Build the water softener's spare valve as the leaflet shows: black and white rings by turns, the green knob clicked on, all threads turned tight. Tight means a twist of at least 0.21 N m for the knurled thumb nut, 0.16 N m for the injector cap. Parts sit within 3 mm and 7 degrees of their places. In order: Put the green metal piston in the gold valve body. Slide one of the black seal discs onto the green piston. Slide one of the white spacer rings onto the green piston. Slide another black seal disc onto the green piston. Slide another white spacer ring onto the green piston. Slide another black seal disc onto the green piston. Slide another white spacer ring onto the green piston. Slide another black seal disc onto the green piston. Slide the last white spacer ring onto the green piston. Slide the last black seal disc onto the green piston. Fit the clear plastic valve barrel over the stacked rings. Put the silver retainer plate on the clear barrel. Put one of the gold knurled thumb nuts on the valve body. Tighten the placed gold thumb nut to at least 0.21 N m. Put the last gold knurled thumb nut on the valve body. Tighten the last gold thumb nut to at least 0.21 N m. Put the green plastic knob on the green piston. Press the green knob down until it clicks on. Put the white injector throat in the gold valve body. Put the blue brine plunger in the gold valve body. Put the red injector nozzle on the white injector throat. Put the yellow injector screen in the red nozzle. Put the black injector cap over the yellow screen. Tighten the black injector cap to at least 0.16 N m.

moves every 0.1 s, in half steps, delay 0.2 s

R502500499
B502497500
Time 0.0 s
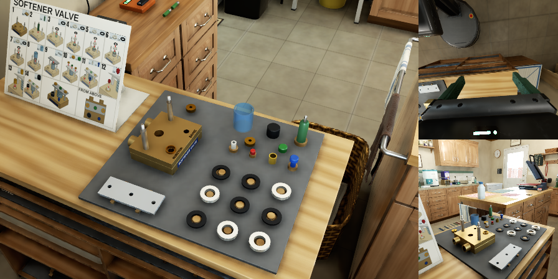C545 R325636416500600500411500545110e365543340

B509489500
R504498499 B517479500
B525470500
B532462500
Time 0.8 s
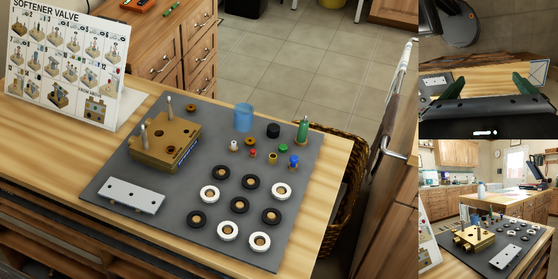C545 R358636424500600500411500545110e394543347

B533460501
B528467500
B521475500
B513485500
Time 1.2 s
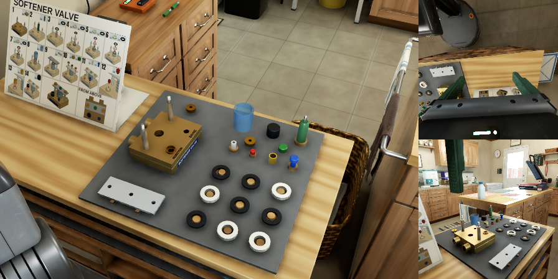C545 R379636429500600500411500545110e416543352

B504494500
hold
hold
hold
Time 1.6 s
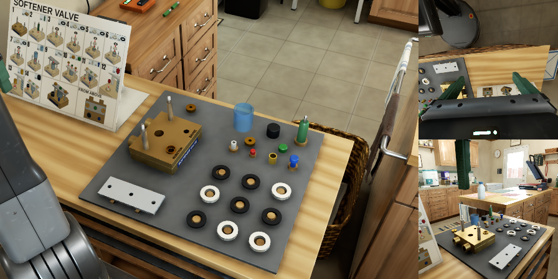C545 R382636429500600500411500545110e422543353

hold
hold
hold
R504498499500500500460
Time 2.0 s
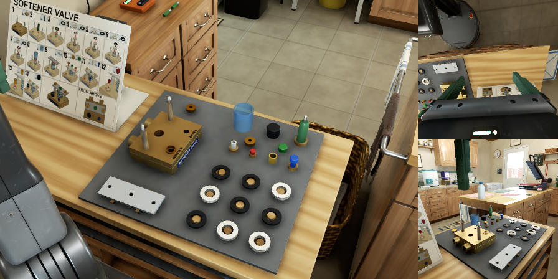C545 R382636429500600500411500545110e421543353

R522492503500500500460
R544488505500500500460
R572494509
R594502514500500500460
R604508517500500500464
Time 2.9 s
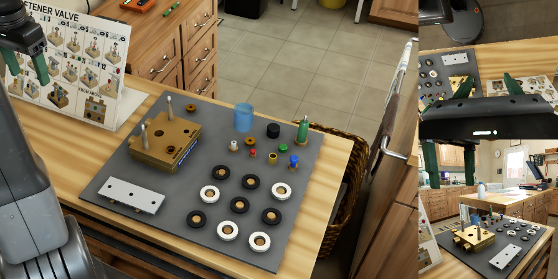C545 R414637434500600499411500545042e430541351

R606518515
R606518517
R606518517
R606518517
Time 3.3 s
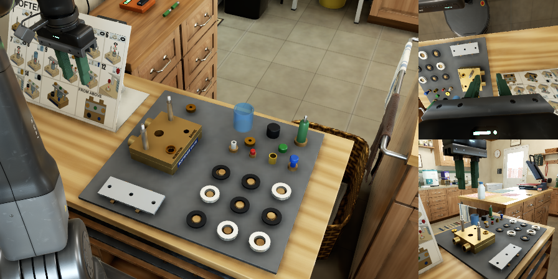C545 R434640437499600499411500545036e434542355

R606520517
R604520517
R604520517
R604522517
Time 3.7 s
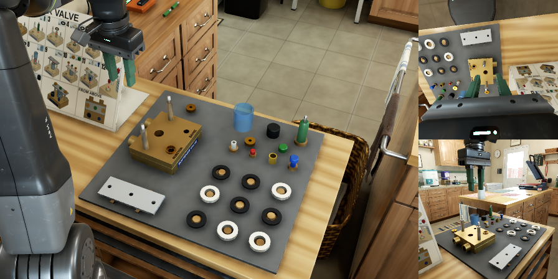C545 R460645441499600500411500545036e440544362

R604522515
R604522515
R602522516
R602524516
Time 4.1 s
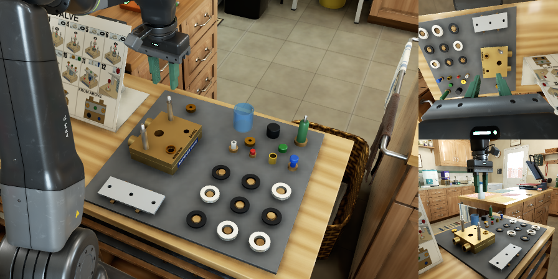C545 R483650445499600499411500545036e448547372

R602524514
R602524514
R600524515
R600526515
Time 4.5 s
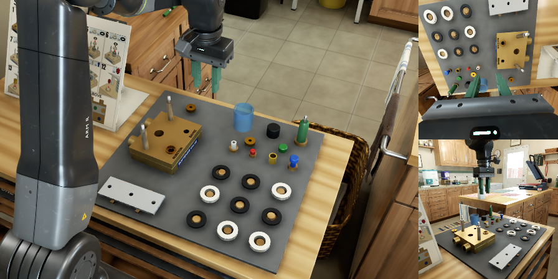C545 R504655448500600499411500545036e460554381

R600526514
R600528514
R600530515
R598530515
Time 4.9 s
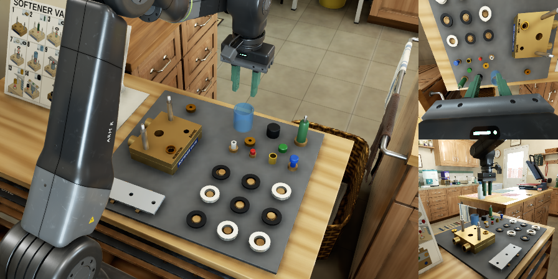C545 R529662451500600499411500545036e473563390

R598532515
R592534513
R584536513
R566532509
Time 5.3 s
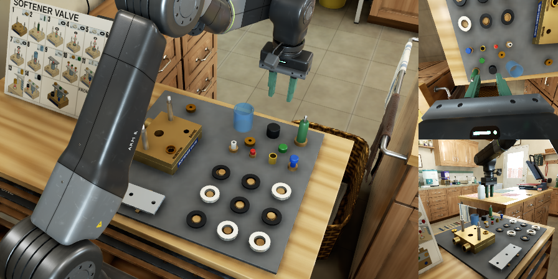C545 R551670455499600499411500545036e487577397

R546526506
R528520504
R514516502
R504510501
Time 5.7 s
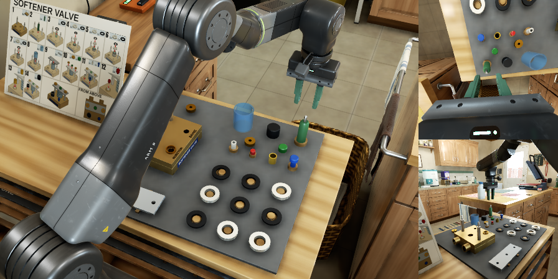C545 R562676456500600499411500545036e495587401

R500502500
R498500499
hold
hold
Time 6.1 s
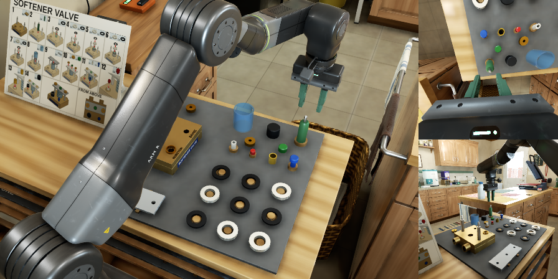C545 R564678457500600500411500545036e496588401

R498498499
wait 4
R497498497
R497496497
hold
R496498499
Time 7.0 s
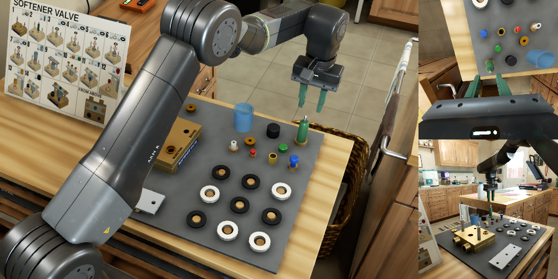C545 R564678456500600500411500545036e496588401

hold
hold
R494516498
R492536500
R492550500
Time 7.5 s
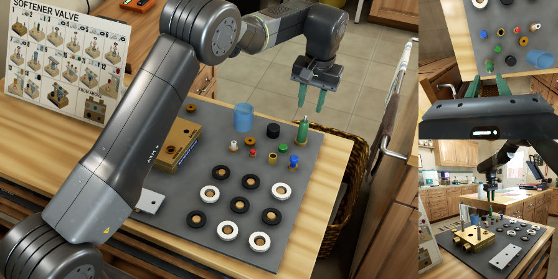C545 R563678456500600500411500545036e496588401

R494552500
R494546498
R497536497
R499524498
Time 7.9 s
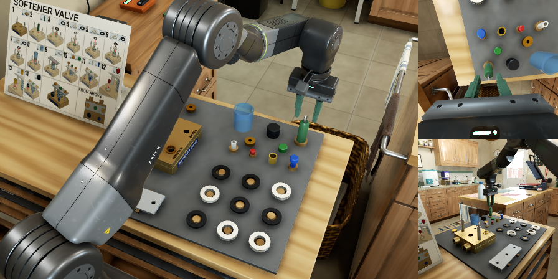C545 R562691457500600500411500545036e497592404

R498516499
R498508499
R498504499
hold
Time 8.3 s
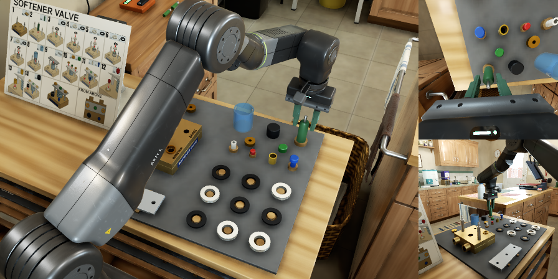C545 R562695457500600500411500545036e498594405

hold
hold
R498498499500500500481
hold
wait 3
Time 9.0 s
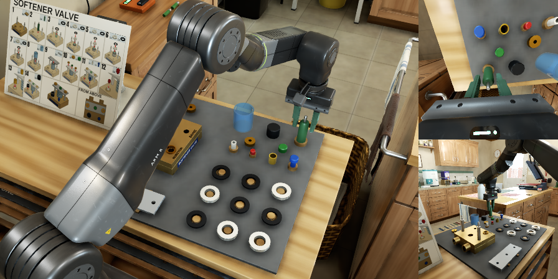C545 R562695457500600500411500545036e498594405

hold
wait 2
R496488499500500500490
R496470499
R480454498
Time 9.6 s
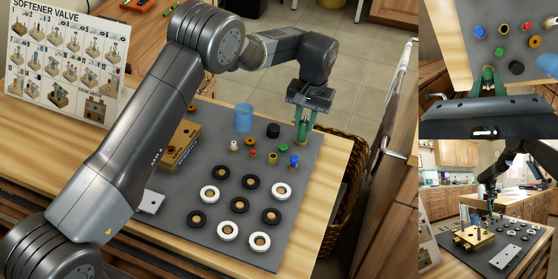C545 R562695457500600499411500545024e498594405

R449448497
R422452495
R405460496
R397468496
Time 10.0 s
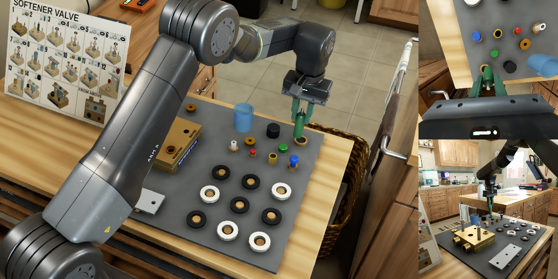C545 R552685456500600500411500545024e490583402

R393474495
R393480495
R392484497
R392486497
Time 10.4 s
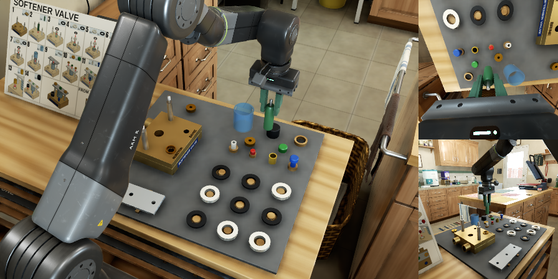C545 R532680456500600500411500545024e476571398

R393486495
R393488495
R393492495
R393494495
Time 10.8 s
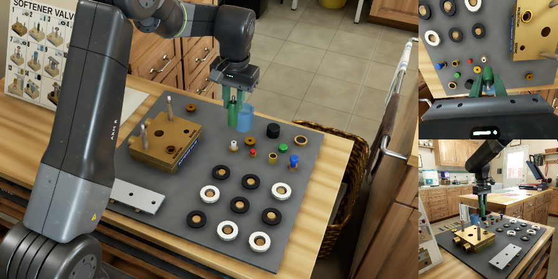C545 R509677456500600500411500545024e463563395

R393496495
R395500495
R399504495
R414508495
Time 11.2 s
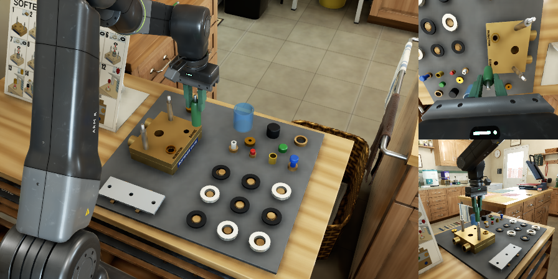C545 R485677455500600499411501545024e451558392

R434510497
R455510497
R474510496
R486508498502500501500
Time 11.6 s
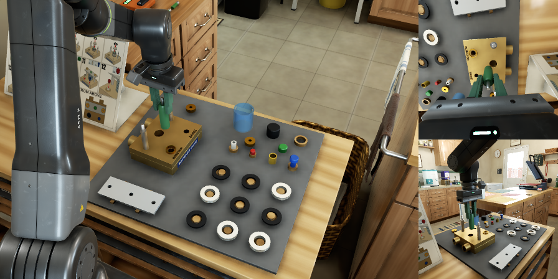C545 R467679455500600499411501545024e444557391

R494506498
hold
R501500498
hold
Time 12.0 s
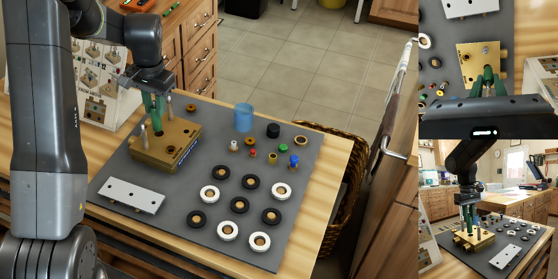C545 R465681455500600500411500545024e443558392

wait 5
R501500496
hold
hold
hold
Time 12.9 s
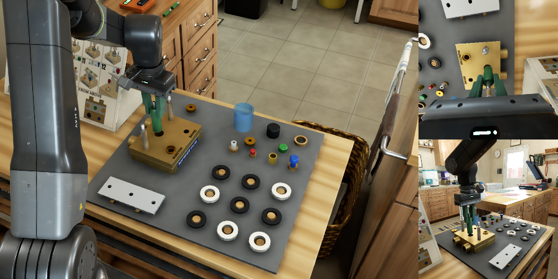C545 R465681455500600500411500545024e443558392

R503508497
R506520495
R505524497
R501522498
R501522496
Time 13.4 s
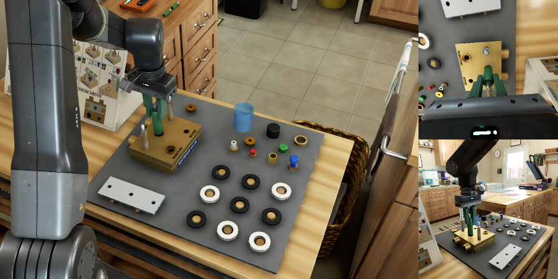C545 R466684455500600500411500545024e444559394

R501526496
R501526498
R501520498
R501508496
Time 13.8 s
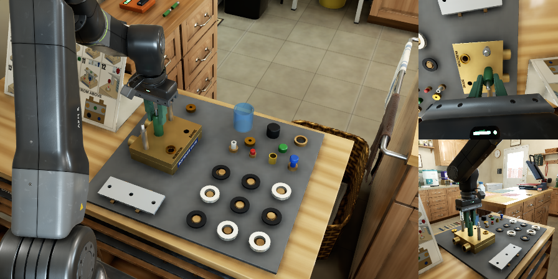C545 R466688455500600501411499545024e444561397

R501502496
R501500496
hold
R501498496
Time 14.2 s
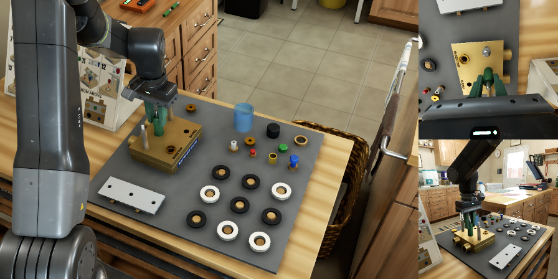C545 R466689455500600500411500545024e444561397

hold
hold
R501500496500500500534
hold
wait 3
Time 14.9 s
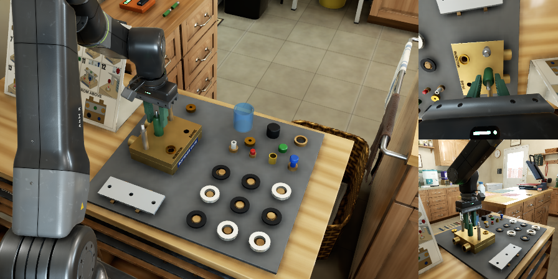C545 R466689455500600500411500545058e444561397

hold
R499486498
R499468498
R504448495
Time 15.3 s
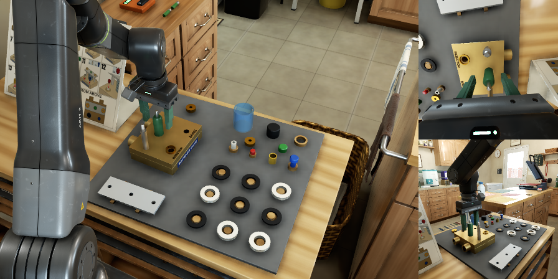C545 R466688455500600500411500545058e444561396

R514434489
R531442480
R552466466
R566494455
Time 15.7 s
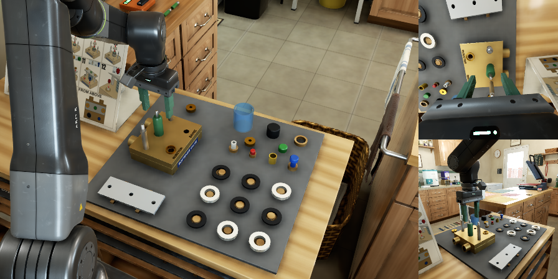C545 R469676453500600501411500545058e445555388

R574516449
R576536448
R573546451
R568554454
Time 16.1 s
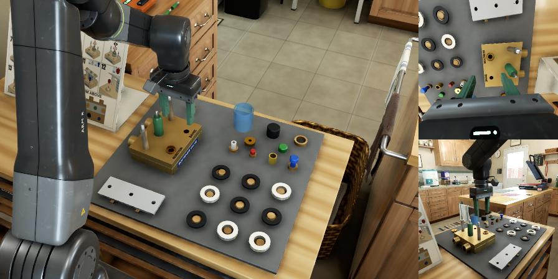C545 R486680441499600500411499545058e452554385

R566558455
R559560457
R551558463
R540550472
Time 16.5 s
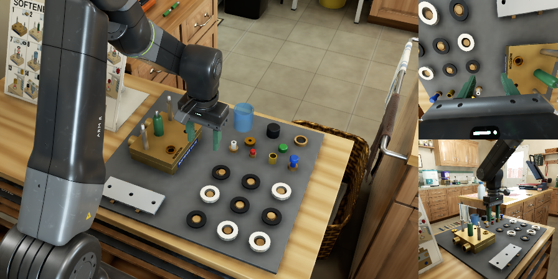C545 R500693432499600500411499545058e463559389

R527540481
R517528486
R509518492
R503512497
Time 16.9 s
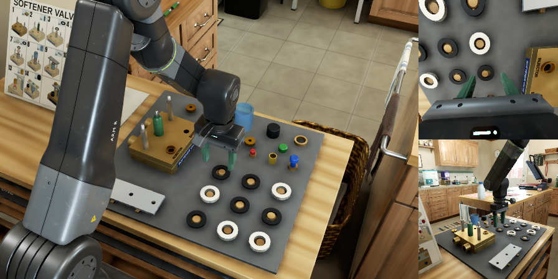C545 R506702428499600500411499545058e470564393

R501508498
hold
hold
hold
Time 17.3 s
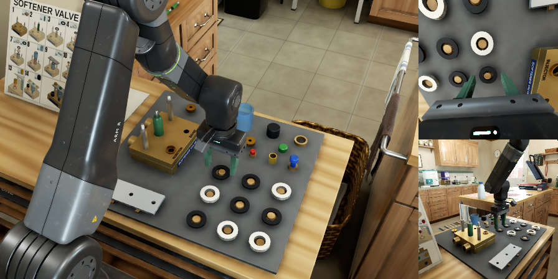C545 R506703427500600500411500545058e471565394

R498500499
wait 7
R500510500
R501518502
R502518501
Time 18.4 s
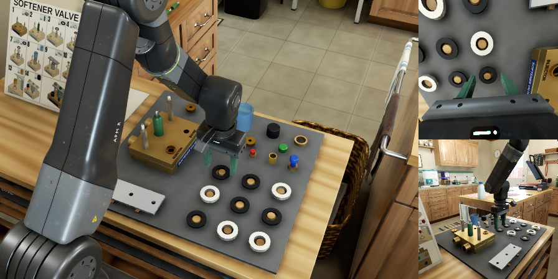C545 R506704428500600500411500545058e471566395

R500514500
R501508498
R501504498
hold
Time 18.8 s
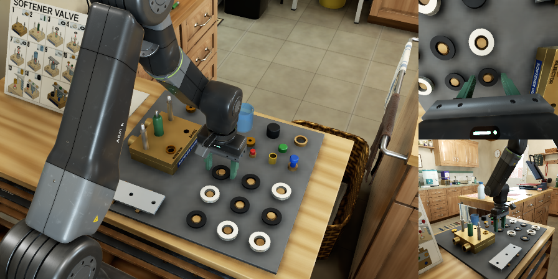C545 R507708428500600500411500545058e472568397

R498500499
hold
hold
R499498498500500500483
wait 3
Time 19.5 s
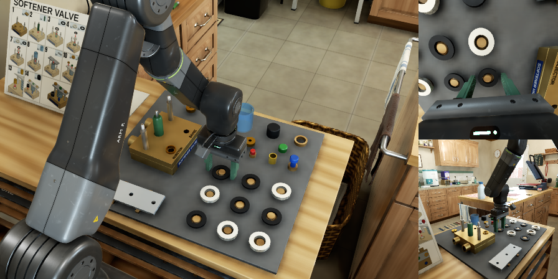C545 R507708428500600500411500545058e472569398

hold
hold
R498496499500500500494
R496480501
R488460505
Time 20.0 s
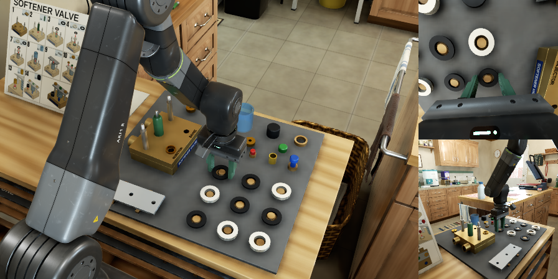C545 R507708428500600500411500545046e472569397

R470442516
R452432529
R440430538
R435434541
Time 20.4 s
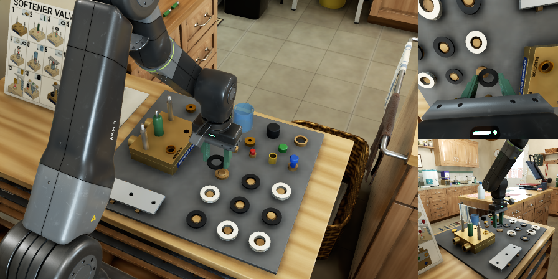C545 R501696432500600500411500545046e465562392

R431438542
R430440544
R428444545
R426450545
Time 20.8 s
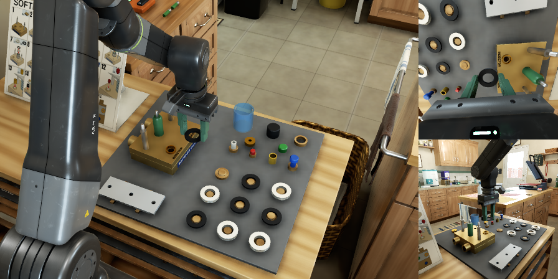C545 R484681443500600500411500545046e454556387

R429460541
R436472539
R451490531
R465504521
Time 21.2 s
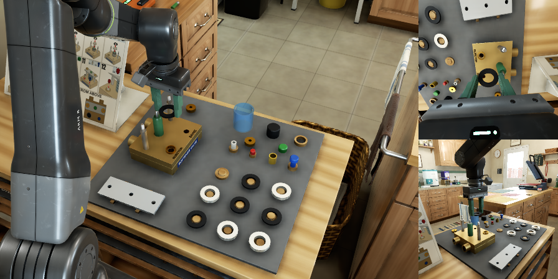C545 R471673452500600500411500545046e445554386

R480510511
R493512504
R498510499
R499506498
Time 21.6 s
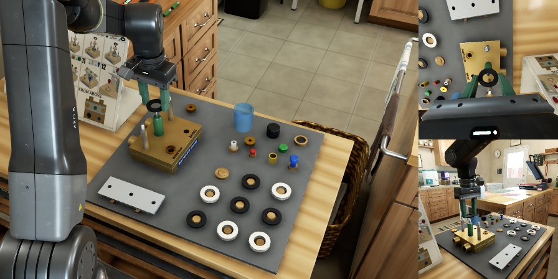C545 R465676456500600500411500545046e443556389

hold
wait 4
R501498496
hold
hold
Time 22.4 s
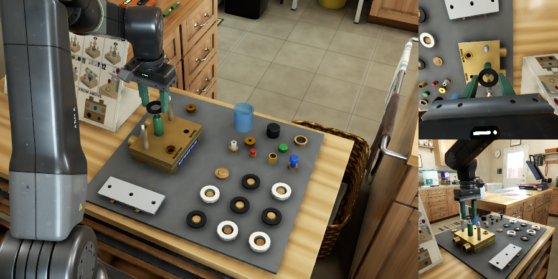C545 R465676455500600500411500545046e443556390

hold
R501518496
R501534496
R501538498
R501538498
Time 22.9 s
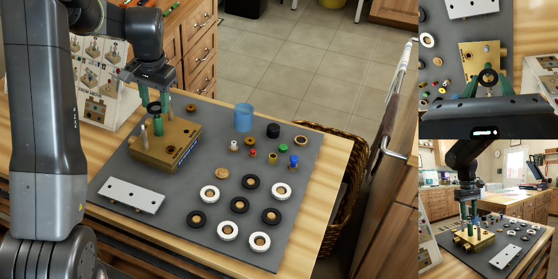C545 R466680455500600500411500545046e444558392

R501546498
R501552498
R499548496
R499538496
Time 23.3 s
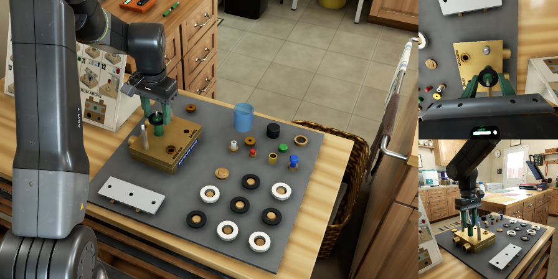C545 R466689455500600500411500545046e444562398

R501526498
R501518498
R501508498
R501504498
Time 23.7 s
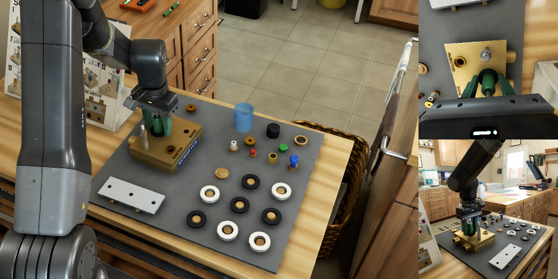C545 R466697455500600500411500545046e445566402

hold
hold
hold
R499498498500500500512
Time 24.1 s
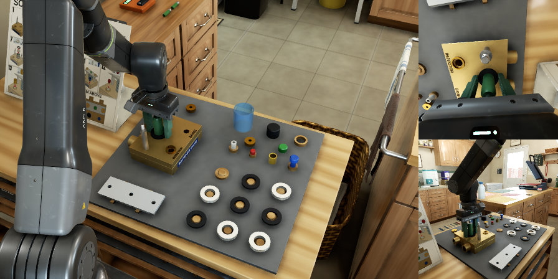C545 R466698455500600500411500545046e445566403

hold
hold
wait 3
R501486498
R501464498
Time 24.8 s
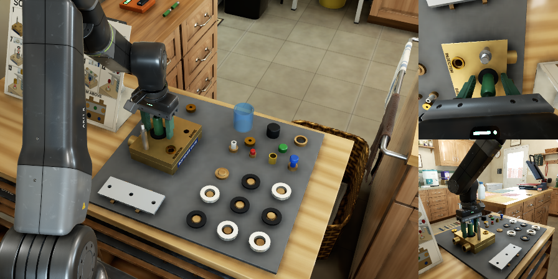C545 R466698455500600500411500545058e445566403

R501438496
R504412493
R517410478
R535430454
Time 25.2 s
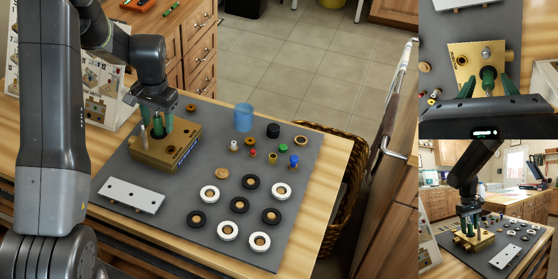C545 R466686455500600500411500545058e444560395

R549462433
R560490420
R564514413
R564530413
